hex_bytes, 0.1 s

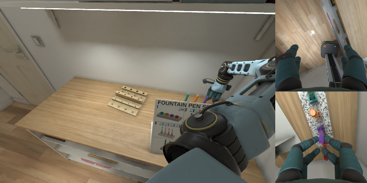R 476 489 486, 0 100 0, 47 0 89, 11, tips 18 -13 131, 19 14 131, -19 9 131, -19 -10 131. L -477 293 81, 0 100 0, 70 0 72, 112, tips 19 66 131, 19 -66 131, -19 -66 131, -19 66 131. Base. Head -46 41. Camera 634, 0 66 75, 100 0 0

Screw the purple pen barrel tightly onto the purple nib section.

800800800800800800FFF8008108028007ED80380080080080080E800800800800800800800000800800800800800800800800800800800800800800800800800
